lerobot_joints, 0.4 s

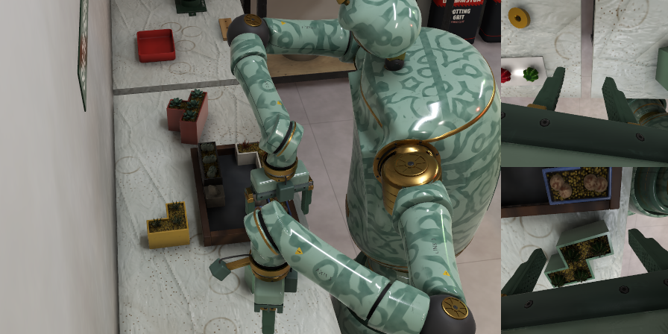R joints 114 -9 -98 103 -108 93 -26, 321 111 111, 0 0 -100, -95 -31 0, 110. L joints 91 94 -66 128 143 -125 -104, 345 418 172, 0 0 -100, -5 -100 0, 51. Torso joints 256. Base. Camera 374 1191 1191, 0 -75 -66, -100 -1 0
{"right_j1.pos": 113.8, "right_j2.pos": -8.9, "right_j3.pos": -98.3, "right_j4.pos": 102.6, "right_j5.pos": -107.5, "right_j6.pos": 92.7, "right_j7.pos": -26.4, "right_grip.pos": 100, "left_j1.pos": 91.1, "left_j2.pos": 94.0, "left_j3.pos": -66.3, "left_j4.pos": 127.9, "left_j5.pos": 142.7, "left_j6.pos": -125.0, "left_j7.pos": -104.2, "left_grip.pos": 46, "t1.pos": 256.2, "forward.pos": 0.0, "left.pos": 0.0, "turn_left.pos": 0.0}

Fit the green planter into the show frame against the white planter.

{"right_j1.pos": 113.4, "right_j2.pos": -15.8, "right_j3.pos": -98.7, "right_j4.pos": 95.4, "right_j5.pos": -107.1, "right_j6.pos": 92.0, "right_j7.pos": -30.5, "right_grip.pos": 100, "left_j1.pos": 91.1, "left_j2.pos": 94.0, "left_j3.pos": -66.3, "left_j4.pos": 127.9, "left_j5.pos": 142.7, "left_j6.pos": -124.9, "left_j7.pos": -104.3, "left_grip.pos": 46, "t1.pos": 256.2, "forward.pos": 0.0, "left.pos": 0.0, "turn_left.pos": 0.0}
